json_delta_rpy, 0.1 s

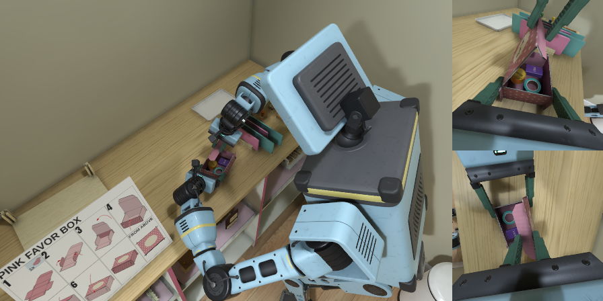R 541 -19 952, 31 7 -95, 95 3 31, 23. L 537 43 864, 4 -87 -50, -100 -5 1, 92. Base. Camera 144 628 1867, 31 -55 -78, -88 -47 -1

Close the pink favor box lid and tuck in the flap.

{"right": {"position": {"x": -5.4, "y": -0.1, "z": -5.6}, "rotation": {"roll": 0.0, "pitch": -1.8, "yaw": 0.0}}, "left": {"grip": 0.75}}
